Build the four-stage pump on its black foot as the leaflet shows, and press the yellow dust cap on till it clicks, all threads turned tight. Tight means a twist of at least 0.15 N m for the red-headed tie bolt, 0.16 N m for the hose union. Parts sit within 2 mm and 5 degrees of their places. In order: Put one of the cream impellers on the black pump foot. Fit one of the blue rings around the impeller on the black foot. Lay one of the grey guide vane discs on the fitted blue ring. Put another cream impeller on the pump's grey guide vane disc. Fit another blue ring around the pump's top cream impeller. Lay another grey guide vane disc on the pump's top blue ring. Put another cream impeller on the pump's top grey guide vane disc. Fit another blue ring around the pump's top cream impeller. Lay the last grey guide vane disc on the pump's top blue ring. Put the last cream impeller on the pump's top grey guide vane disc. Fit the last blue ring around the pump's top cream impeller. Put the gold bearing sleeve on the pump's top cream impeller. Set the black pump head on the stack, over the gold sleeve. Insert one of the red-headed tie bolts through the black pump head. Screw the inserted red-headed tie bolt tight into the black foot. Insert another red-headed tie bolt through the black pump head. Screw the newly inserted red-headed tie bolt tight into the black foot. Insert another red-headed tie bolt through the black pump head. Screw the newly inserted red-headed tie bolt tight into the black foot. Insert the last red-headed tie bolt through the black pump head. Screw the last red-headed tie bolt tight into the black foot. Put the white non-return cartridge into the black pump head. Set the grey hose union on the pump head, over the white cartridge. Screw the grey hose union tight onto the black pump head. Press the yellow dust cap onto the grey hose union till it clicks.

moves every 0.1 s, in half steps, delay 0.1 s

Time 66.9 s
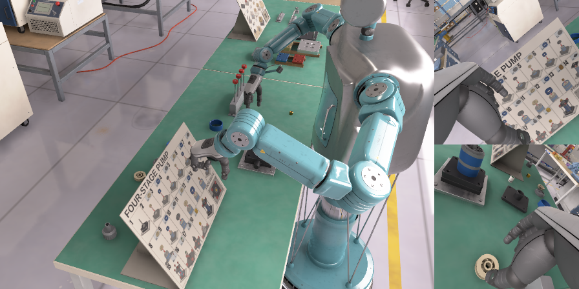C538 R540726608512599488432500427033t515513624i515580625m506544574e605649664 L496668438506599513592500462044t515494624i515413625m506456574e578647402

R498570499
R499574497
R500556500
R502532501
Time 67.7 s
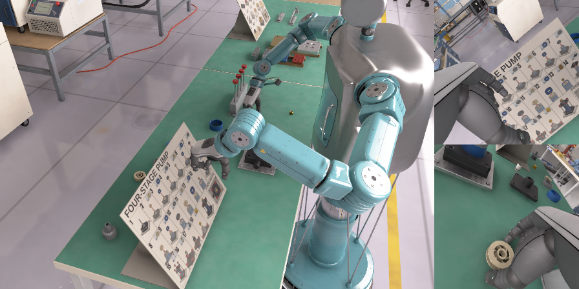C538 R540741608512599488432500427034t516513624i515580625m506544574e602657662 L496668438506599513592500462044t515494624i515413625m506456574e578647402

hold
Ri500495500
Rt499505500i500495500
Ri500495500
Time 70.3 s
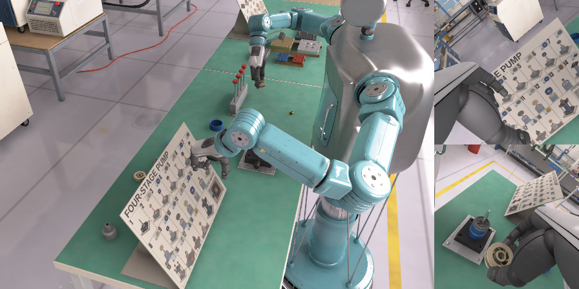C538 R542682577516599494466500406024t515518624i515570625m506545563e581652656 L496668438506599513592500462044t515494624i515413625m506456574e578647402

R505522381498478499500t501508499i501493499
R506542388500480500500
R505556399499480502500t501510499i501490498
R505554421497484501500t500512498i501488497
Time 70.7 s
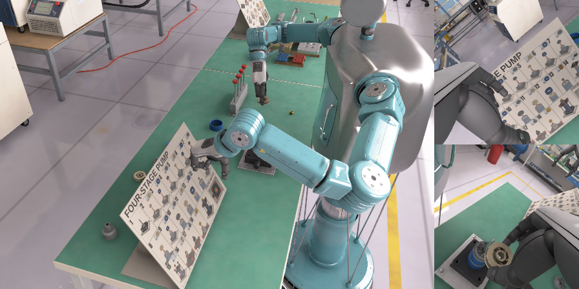C538 R543689552517598497481501402024t516518624i515571626m506545563e563662639 L496668438506599513592500462044t515494624i515413625m506456574e578647402

R503540445497488501500t500513498i501486497
R501522471t501515497i502485496
R500508491t501513498i502487497
Rt500508499i501492499
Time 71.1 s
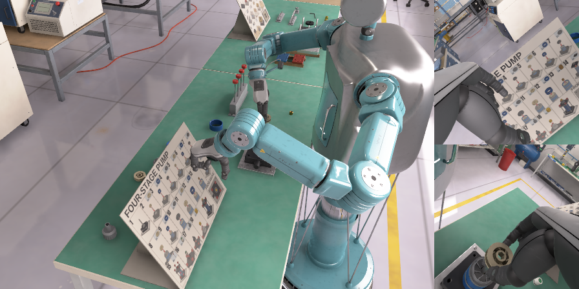C538 R543696542517598498489500401024t516519624i515570625m506545563e560666633 L496668438506599513592500462044t515494624i515413625m506456574e578647402

Rt500507499i501493499
hold
R497502496500494500500
R495508493500490500500
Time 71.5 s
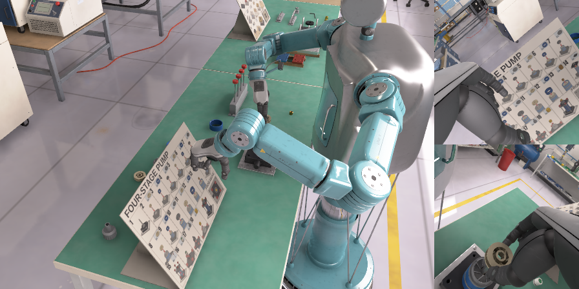C538 R543696542517599497489499401024t515518624i515571626m506545563e559666632 L496668438506599513592500462044t515494624i515413625m506456574e578647402

R497516494
R496526498
R500538500
R500546500
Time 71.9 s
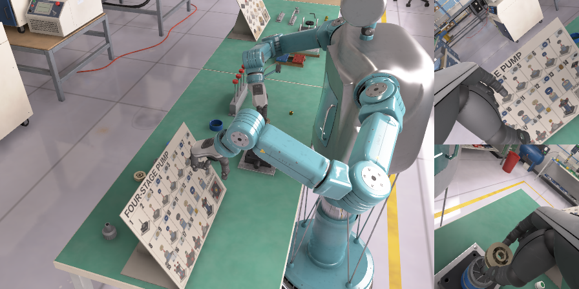C538 R543700541517598498493499400024t515518624i515571626m506545563e560669631 L496668438506599513592500462044t515494624i515413625m506456574e578647402

R500554500
R500554500
R500538500
R500522500
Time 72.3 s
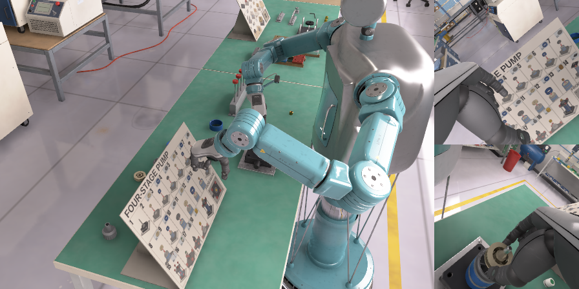C538 R543711541517598498493499400024t515518624i515571626m506545563e563673631 L496668438506599513592500462044t515494624i515413625m506456574e578647402

R500514500
R500512500
hold
hold
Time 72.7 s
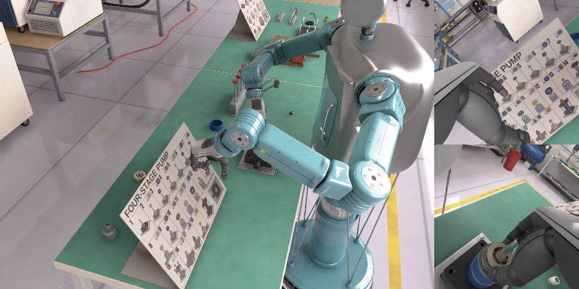C538 R543714541517599498493499400024t515518624i515571626m506545563e563674631 L496668438506599513592500462044t515494624i515413625m506456574e578647402

Rt500506499i500493499
Rt500502500i500498500
Rt500499500i500501500
Rt500499500i500502500
Rt500498500i500502500
Rt500498500i500502500
R500498500t500495500i500507500m500500502
R497494501t500490500i500512500m500499505
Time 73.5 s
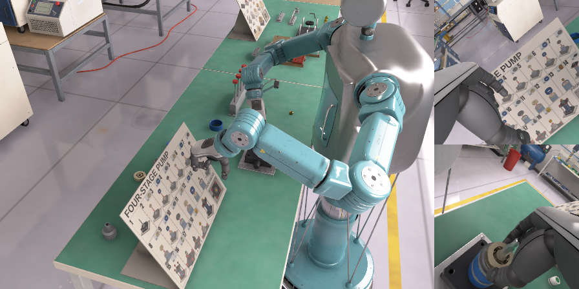C538 R543714541517599498493499400029t515515624i515574626m506545563e563674631 L496668438506599513592500462044t515494624i515413625m506456574e578647402

R490480502t500490500i500513500m500500506
R478466502t500494500m500500506
R456446502m500500506
R438434506m500499505e464458486
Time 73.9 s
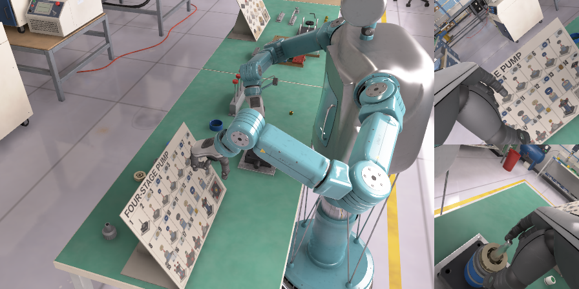C538 R539709542517598498493499400044t515506625i515587626m506544570e560671630 L496668438506599513592500462044t515494624i515413625m506456574e578647402

R427442528500506500500
R426464552500516500500
R432498580500526500500
R440526599502532501500
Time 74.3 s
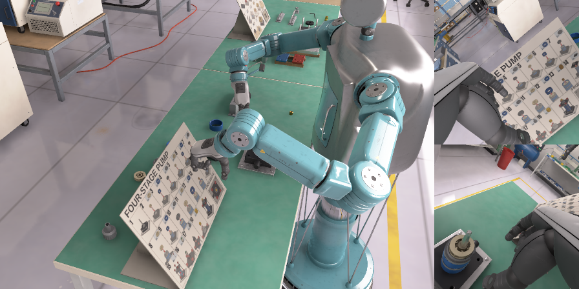C538 R524699549517598496485499401044t515506625i515588626m506543574e559664633 L496668438506599513592500462044t515494624i515413625m506456574e578647402

R442538607502536501500
R442538607500536500500
R445540607500536500500
R445540607502534501500
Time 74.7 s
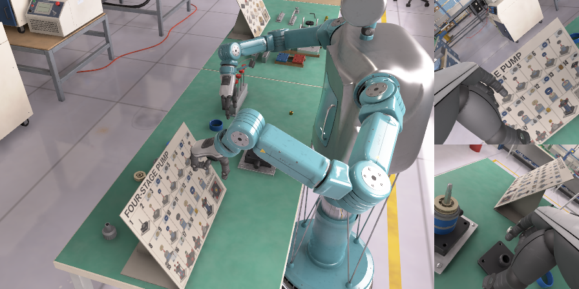C538 R511706572516598492460499408044t515506625i515588626m506543574e568665643 L496668438506599513592500462044t515494624i515413625m506456574e578647402

R445538607502534501500e524494524
R443538606500536500500e519494516
R445538607500536500500
R445538607502536501500
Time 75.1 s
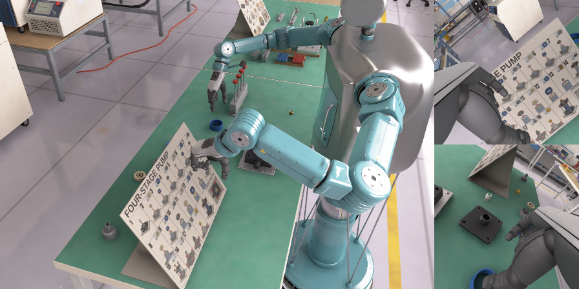C538 R499715595514598488437500422044t515506625i515588626m506543574e572664646 L496668438506599513592500462044t515494624i515413625m506456574e578646402

R445540607502536501500
R446538600502534501500
R455530583502528501500
R467520559502520501500
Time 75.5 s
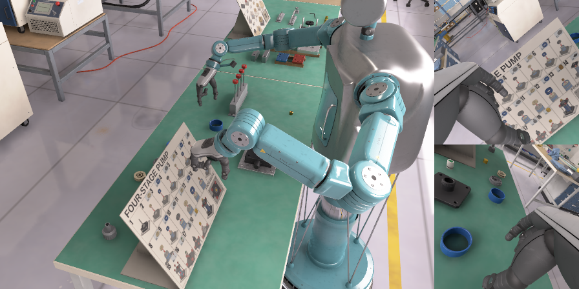C538 R488723618511598485420500441044t515506625i515588626m506543574e570666643 L496668438506599513592500462044t515494624i515413625m506456574e578646402

R483512529502510501500
R494504508
hold
hold
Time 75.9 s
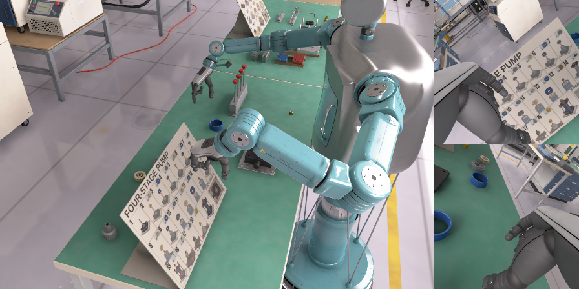C538 R484725623509598485416500446044t515506625i515588626m506543574e569666642 L496668438506599513592500462044t515494624i515413625m506456574e578646402

B500501501
B503507510
B507519527
B511531544
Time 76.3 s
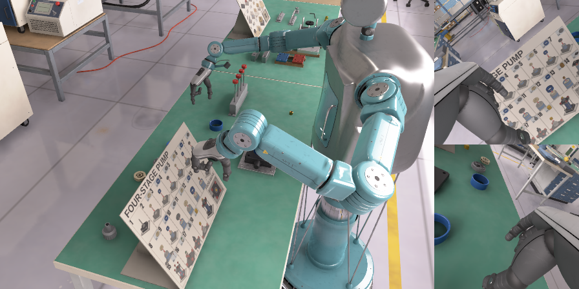C538 R480725615510598485418500443044t515506625i515588626m506543574e563666636 L498667431505599512594500465044t515494624i515413625m506456574e582646396

B513539556
B513542559
B512538555
B510530544
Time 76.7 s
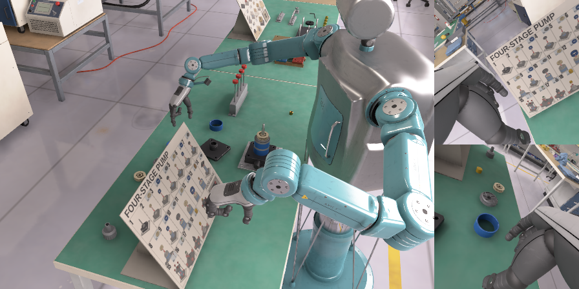C538 R461725570512598488429500429044t515506625i515588626m506543574e539666606 L511668391503599514598500482044t515494624i515413625m506456574e600646373

B507519527
B502507510
hold
hold
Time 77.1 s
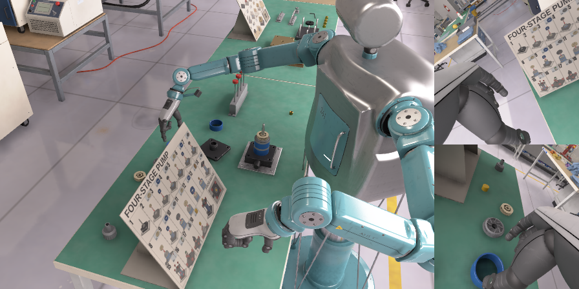C538 R458725557513599489433500426044t515506625i515588626m506543574e534666597 L516668381502599514599500487044t515494624i515413625m506456574e606647367

hold
hold
hold
hold
